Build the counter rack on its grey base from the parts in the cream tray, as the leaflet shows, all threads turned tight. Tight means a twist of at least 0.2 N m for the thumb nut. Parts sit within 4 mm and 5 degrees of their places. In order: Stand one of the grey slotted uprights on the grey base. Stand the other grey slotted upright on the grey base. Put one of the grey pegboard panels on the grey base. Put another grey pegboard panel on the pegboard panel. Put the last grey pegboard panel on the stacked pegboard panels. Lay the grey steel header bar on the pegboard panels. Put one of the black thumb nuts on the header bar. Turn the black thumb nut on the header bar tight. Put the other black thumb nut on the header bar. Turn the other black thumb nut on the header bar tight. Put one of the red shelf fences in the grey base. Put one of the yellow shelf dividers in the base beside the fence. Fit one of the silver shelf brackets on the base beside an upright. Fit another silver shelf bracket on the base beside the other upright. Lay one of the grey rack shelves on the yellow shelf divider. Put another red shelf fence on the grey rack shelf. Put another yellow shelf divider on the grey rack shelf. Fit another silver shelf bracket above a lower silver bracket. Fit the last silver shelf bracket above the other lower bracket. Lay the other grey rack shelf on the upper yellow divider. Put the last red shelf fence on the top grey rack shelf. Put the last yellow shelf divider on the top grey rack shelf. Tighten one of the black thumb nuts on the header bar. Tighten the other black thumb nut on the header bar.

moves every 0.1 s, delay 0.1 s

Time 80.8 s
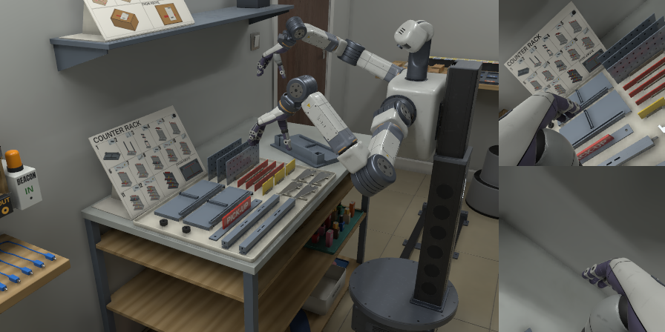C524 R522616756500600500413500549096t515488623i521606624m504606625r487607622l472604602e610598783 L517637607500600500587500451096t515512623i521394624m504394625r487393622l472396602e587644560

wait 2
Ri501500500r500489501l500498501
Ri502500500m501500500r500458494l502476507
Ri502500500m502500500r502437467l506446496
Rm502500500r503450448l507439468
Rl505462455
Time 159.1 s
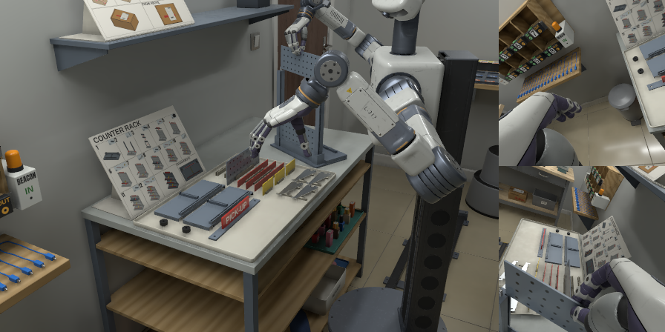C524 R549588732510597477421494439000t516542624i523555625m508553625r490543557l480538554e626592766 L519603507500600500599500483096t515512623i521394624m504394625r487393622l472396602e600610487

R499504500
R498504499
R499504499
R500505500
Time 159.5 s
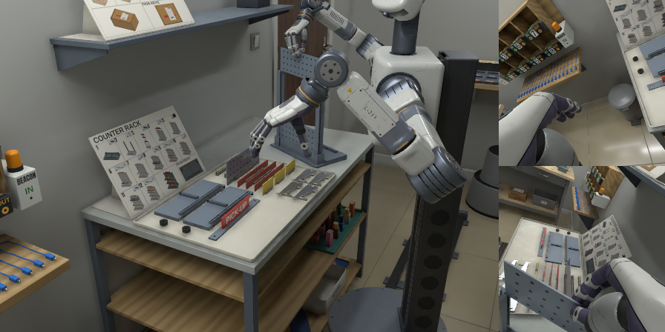C524 R549590732510597477421494439000t516542624i523555625m508553625r490543557l480538554e627592766 L519603507500600500599500483096t515512623i521394624m504394625r487393622l472396602e600610487

R500505500
R500505500
hold
hold
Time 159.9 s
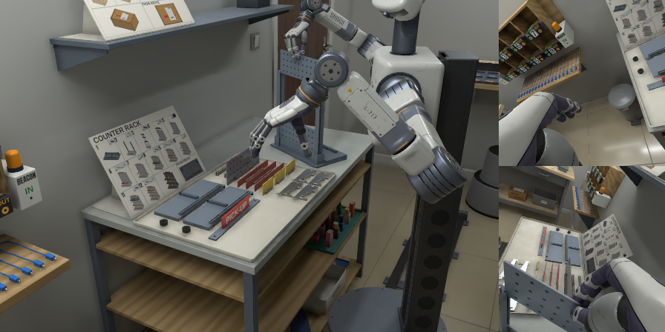C524 R549592732510597477421494439000t516542624i523555625m508553625r490543557l480538554e629591766 L519603507500600500599500483096t515512623i521394624m504394625r487393622l472396602e600610487

hold
R500502501
R500505501499500500500
R500511502498500500500
R500517503497500500500
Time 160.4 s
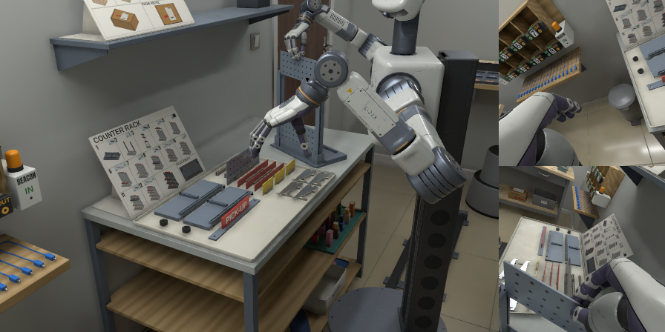C524 R549593732510597476421493439000t516542624i523555625m508553625r490543557l480538554e630591766 L519603507500600500599500483096t515512623i521394624m504394625r487393622l472396602e600610487

R501526503497500500500
R501533503498500500500
R500539501
R500542500
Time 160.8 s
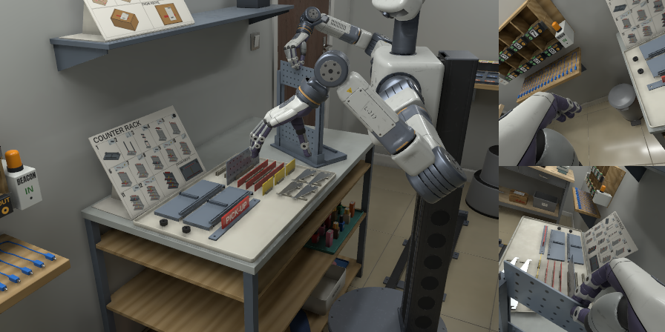C524 R549604733511596473421492439000t516542624i523555625m508553625r490543557l480538554e636590765 L519603507500600500599500483096t515512623i521394624m504394625r487393622l472396602e600610487

R500543500e512500499
R500543500e509500498
R500543500
R500543500
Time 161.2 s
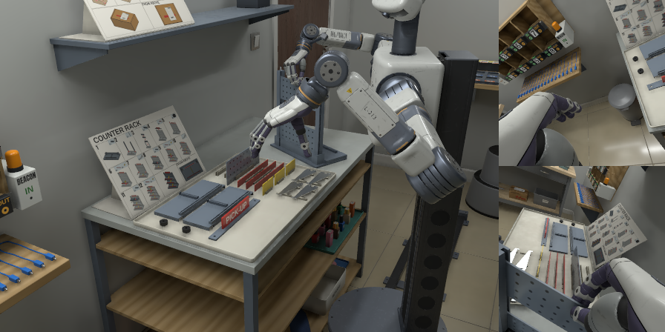C524 R549621733510596473421491439000t516542624i523555625m508553625r490543557l480538554e641589764 L519603507500600500599500483096t515512623i521394624m504394625r487393622l472396602e600610487

R500539500
R500532500
R500523500
R500515500
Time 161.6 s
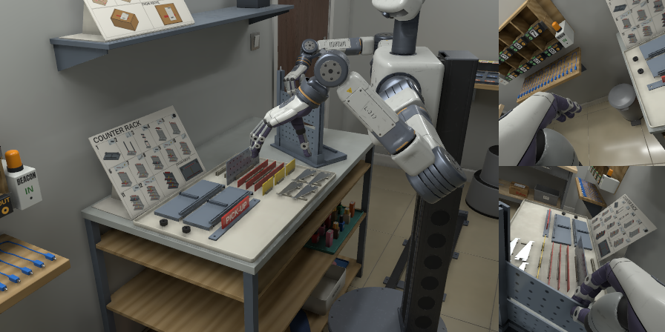C524 R549636733511596473421491439000t516542624i523555625m508553625r490543557l480538554e642588764 L519603507500600500599500483096t515512623i521394624m504394625r487393622l472396602e600610487

R500508500
hold
R500501500
hold
hold
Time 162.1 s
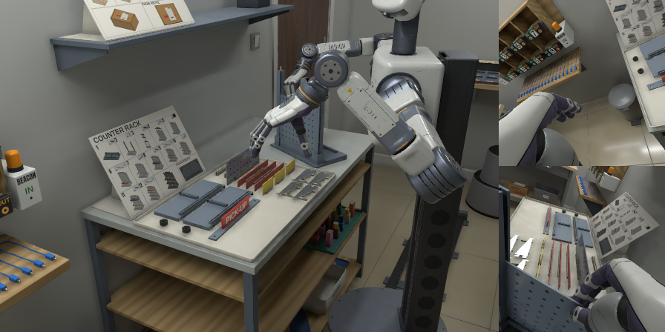C524 R549639733510596473421491439000t516542624i523555625m508553625r490543557l480538554e642588764 L519603507500600500599500483096t515512623i521394624m504394625r487393622l472396602e600610487

Rt501514495i499493498m499493497l499500500
Rt500499500i500499500m500499500l500500501
Rt500498500i500502500m500502500l501500500
Rt500496500i500504500m500504500l501500500
Rt499494500i500508500m500508500r500499502l500500501
Rt499493500m499507500r500498505l500500502
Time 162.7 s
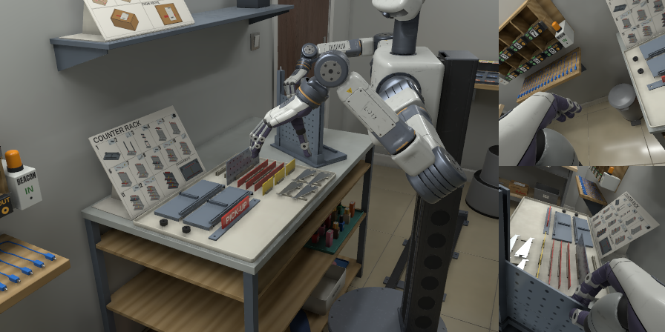C524 R549639733510596473421491439004t516538624i523558626m508556625r490543556l479538554e642588764 L519603507500600500599500483096t515512623i521394624m504394625r487393622l472396602e600610487

R500500500t499495500i500502500m499504500r500499504l500501504
Ri501499500m499501500
Rr500500502l500501503
Rr500500502
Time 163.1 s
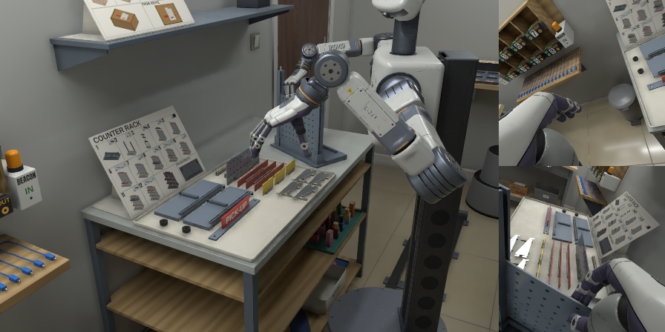C524 R549639733510596473421491439014t515532624i524561626m507562625r490542561l479538558e642588764 L519603507500600500599500483096t515512623i521394624m504394625r487393622l472396602e600610487

Rr500500502
Rr500500502
hold
Rr500500502
R500498500r500499501
R500495500r500499501
R500489500r500499501
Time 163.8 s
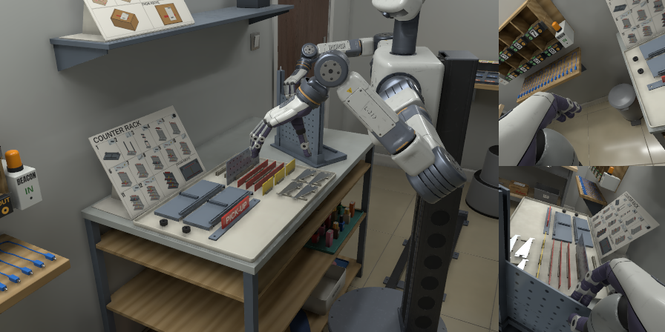C524 R549639733510596473421491439014t515532624i524561626m507562625r490541565l479539559e642588764 L519603507500600500599500483096t515512623i521394624m504394625r487393622l472396602e600610487

R500484500
R499480498500501500500
R497480495501502500500
R493480488502504499500
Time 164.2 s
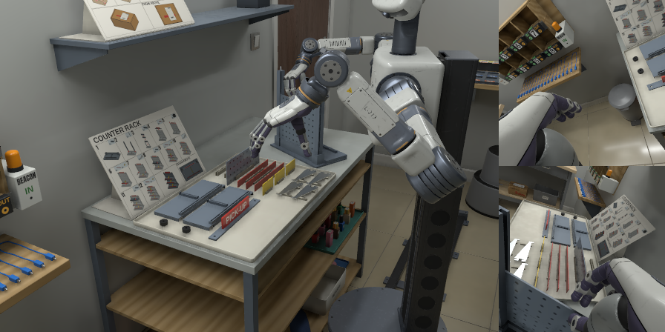C524 R549633732510596473421492440014t515532624i524561626m507562625r490540566l479539559e642588764 L519603507500600500599500483096t515512623i521394624m504394625r487393622l472396602e600610487

R488483480504507498500
R483486470505511498500
R479489462506513498500
R478492455506515498500
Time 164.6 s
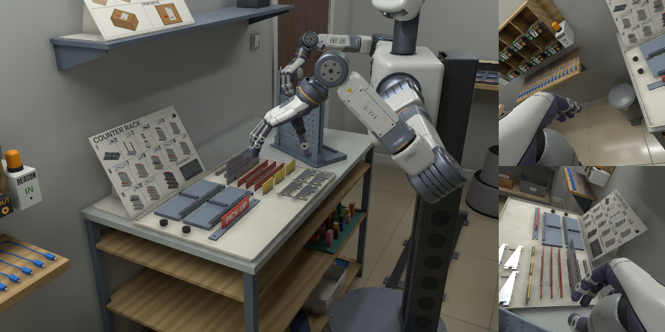C524 R543626724510597478415497448014t515532624i524561626m507562625r490540566l479539559e639590765 L519603507500600500599500483096t515512623i521394624m504394625r487393622l472396602e600610487

R478495452507516498500
R479500450507517499500
R480504450506517499500
R483507454505516499500
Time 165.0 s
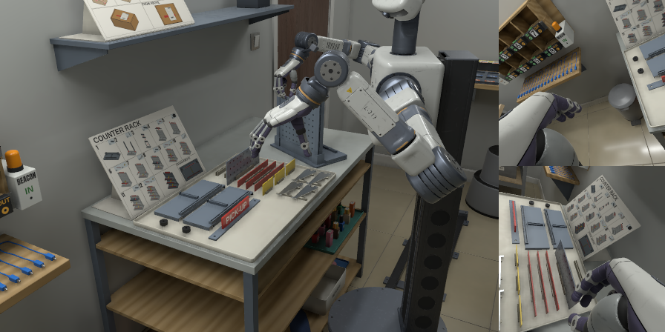C524 R535625705508599485406503467014t515532624i524561626m507562625r490540566l479539559e623596766 L519603507500600500599500483096t515512623i521394624m504394625r487393622l472396602e600610487

R485508461505514499500
R489507472504510500500e459508491
R493505482502506500500e475503494
R498502492501503500500
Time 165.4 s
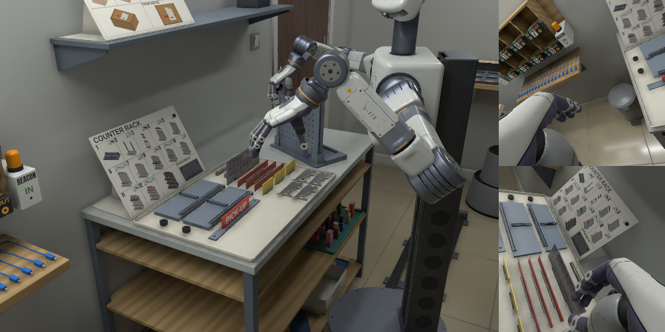C524 R529628691507599490401505484014t515532624i524561626m507562625r490540566l479539559e602602763 L518603507500600500599500483096t515512623i521394624m504394625r487393622l472396602e600610487

hold
hold
hold
hold
R499501500
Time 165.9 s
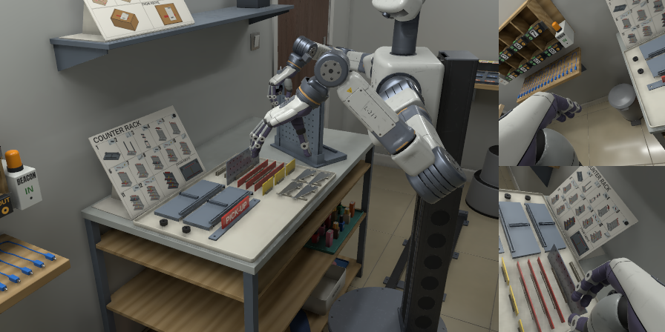C524 R529628690507599490401505485014t515532624i524561626m507562625r490540566l479539559e599602762 L519603507500600500599500483096t515512623i521394624m504394625r487393622l472396602e600610487

R496503498499502499500
R491508495498504498500e490500497
R485513492497507497500e485500495
R480519488497510495500e477499492
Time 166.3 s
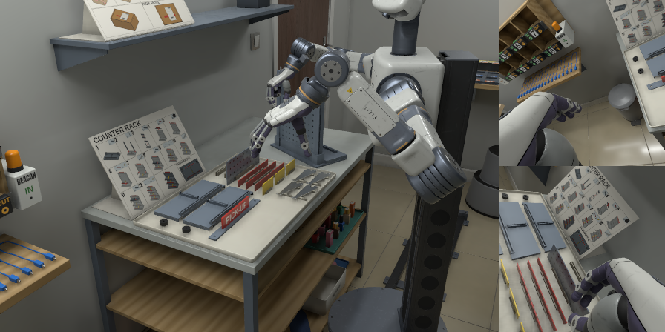C524 R527630689508599488401507489014t515532624i524561626m507562625r490540566l479539559e597602762 L519603507500600500599500483096t515512623i521394624m504394625r487393622l472396602e600610487

R476525485497512494500e471497489
R472530484498514494500e466498485
R469534484500516495500e463494482
R469537485502518496500e462491480
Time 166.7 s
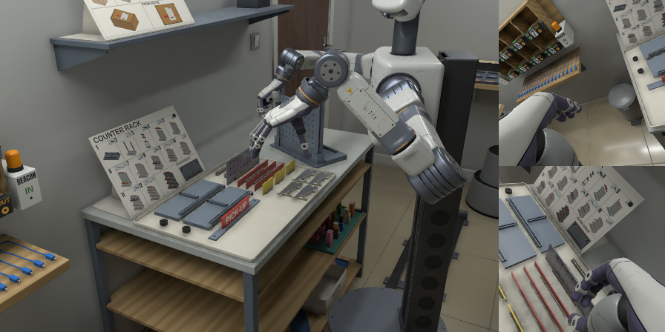C524 R517640683514598483401515505014t515532624i524561626m507562625r490540566l479539559e587602758 L519603507500600500599500483096t515512623i521394624m504394625r487393622l472396602e600610487

R469539488505518498500e462488478
R470538493507518500500e463486475
R470535498508516503500e466484474
R472530502509515505500e470483476
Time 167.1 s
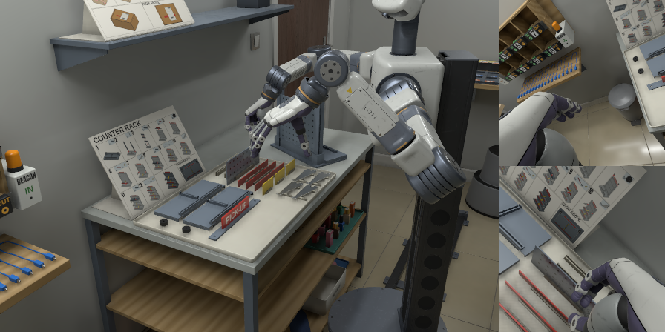C524 R505655679512598486406516530014t515532624i524561626m507562625r490540566l479539559e571597749 L519602507500600500599500483096t515512623i521394624m504394625r487393622l472396602e600610487

R475524506509513506500e475485477
R478517508509511506500e479486479
R483511509507508506500e486488485
R488507507505505505500e490490488
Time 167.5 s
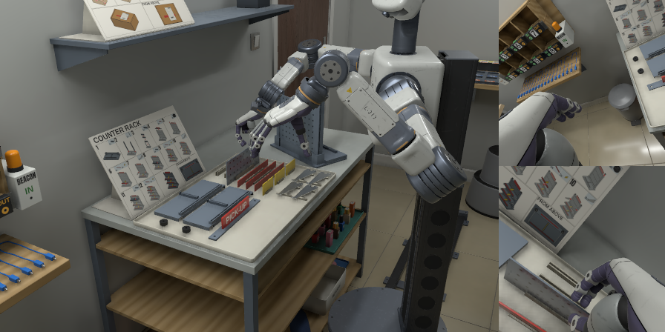C524 R495664682504600497412505547014t515532624i524561626m507562625r490540566l479539559e561591740 L519603507500600500599500483096t515512623i521394624m504394625r487393622l472396602e600609487

R493503504
R497501502501501501500
R500500500
hold
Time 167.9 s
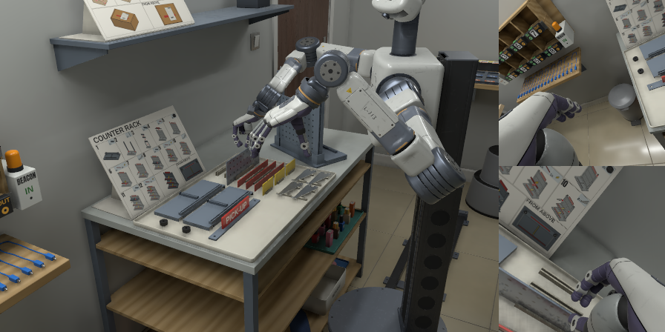C524 R492666684500600500413500550014t515532624i524561626m507562625r490540566l479539559e559589737 L519603507500600500599500483096t515512623i521394624m504394625r487393622l472396602e600610487

hold
R500503500
R500507500
R500513500
